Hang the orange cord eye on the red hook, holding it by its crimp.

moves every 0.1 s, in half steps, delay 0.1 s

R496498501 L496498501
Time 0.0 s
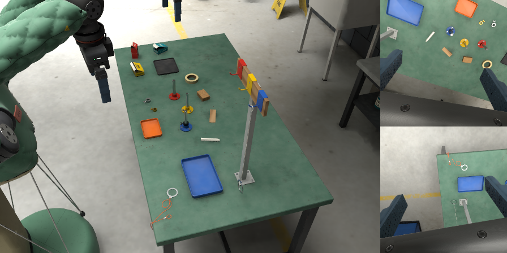C544 R442641432500600500460500592110e348620353 L482654555500600500460500592110e374622618

R496500503500498500500
R496506503500494500497
R499518504500488500500
R503530504500482500497
R507544505500474498500
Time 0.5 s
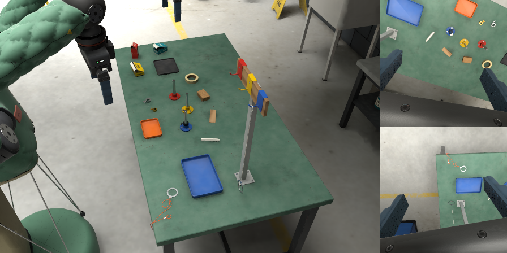C544 R443646432500600500451500587104e351622351 L482654554500600500460500592110e374622618

R509558506500466498497
R508564509500462500500
R508568511500460500496
R508566511500460500500
R508568511500460500497e553548480
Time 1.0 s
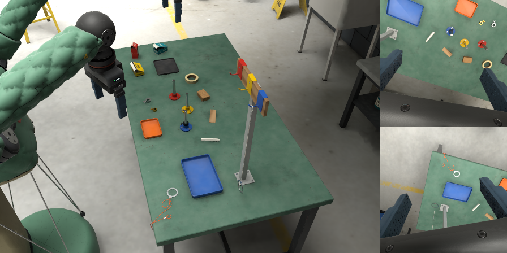C544 R446662434500600500427500568097e363635343 L482654554500600500460500592110e374622618

R508568509500460500500 L494496503
R510568508500460500496
R510570508500460500500
R510568508500460500497
R510568508500460500500
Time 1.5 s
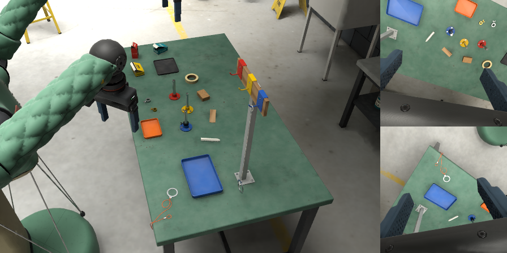C544 R449680436500600500407500538087e374649337 L482654554500600500460500592110e374622618

R510568508500460500496
R510570508500460500500
R508566509500462500497
R508568509500460500500
R510568508500458498496
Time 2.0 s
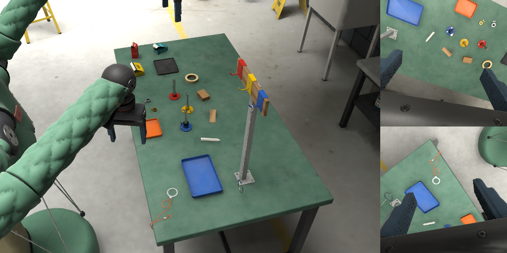C544 R453699438500600500400500503080e384664334 L482654554500600500460500592110e374622618

R510568508500460498500
R510568508500460500497
R510570508500460500500
R510566508500460500496
R510568508500460500500
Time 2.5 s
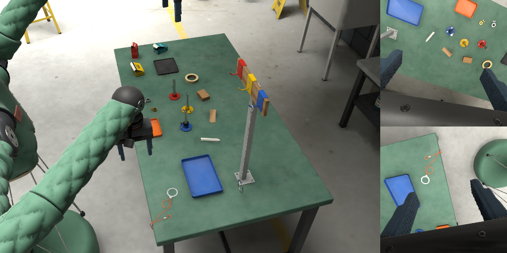C544 R457719440500600500407499464069e392677333 L482654554500600500460500592110e374622618

R510570508500460500497
R509568506502460500500
R509568506502460500497
R509568506500460498500
R510568508500460498496
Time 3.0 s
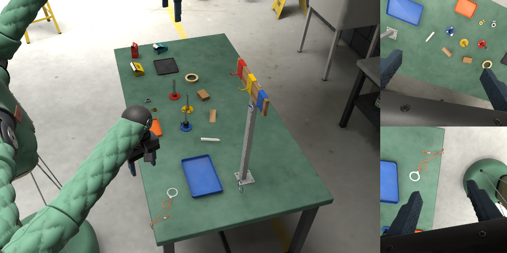C544 R460738441500600500426500433059e397687333 L482654554500600500460500592110e373622618

R508568509500460498500
R509568506500460500497
R509568506500460500500
R510568508500460500496
R510568508500460498500
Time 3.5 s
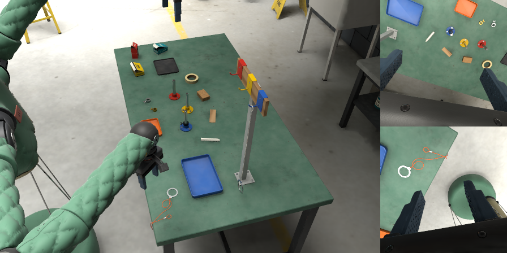C544 R463754443499600500451499413052e401687335 L482654554500600500460500592110e373622618

R509568506502460498497
R509566506502460500500
R509566506502460500497
R510566508500460500500
R510568508500460498496
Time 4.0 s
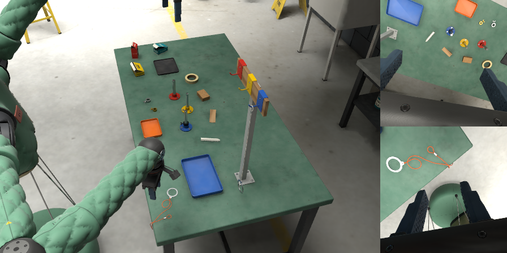C544 R467773445499600500485500401046e407684339 L482654554500600500460500592110e373622618

R510566508500460498500
R509568506502460500497
R511566506502462500500
R509566506500462500500
R507556507500464498500
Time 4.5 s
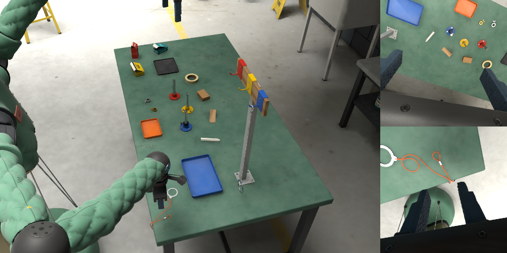C544 R470792447499600500520500402039e417680347 L482654554500600500460500592110e373622618

R507546507500470498497
R505534503502478498500
R500520502502486500500
R498508500
R498500500
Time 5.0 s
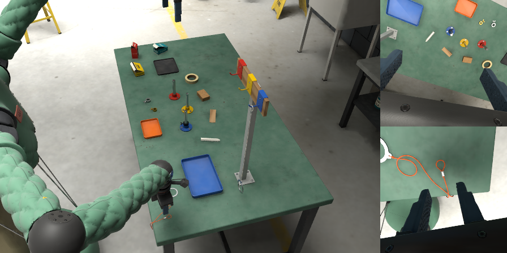C544 R472800448500600501537501407036e422680351 L482654554500600500460500592110e373622618

R498498500
hold
hold
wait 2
R496492499
R494492499
